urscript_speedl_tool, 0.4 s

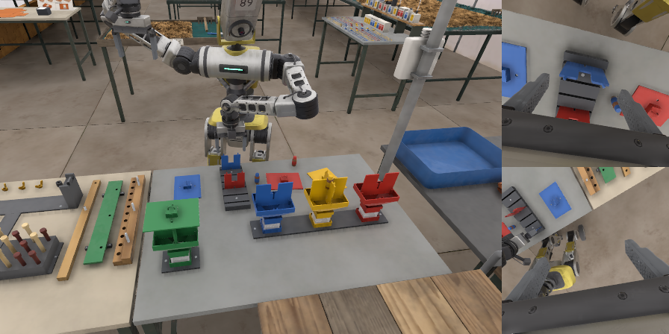R -378 334 1047, 0 100 0, -99 0 12, 110. L -64 717 1045, 0 100 0, 99 0 17, 100. Base. Camera 1651, 2 61 79, 100 -3 0

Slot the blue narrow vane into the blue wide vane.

speedl(in_tool([0.000, 0.000, 0.000, 0.00, 0.00, 0.00]), a=5) # right
rq_move(0) # right
speedl(in_tool([0.000, 0.001, 0.133, 0.00, 0.00, 0.00]), a=5) # left
rq_move(22) # left
set_base([0.000, 0.000, 0.000])
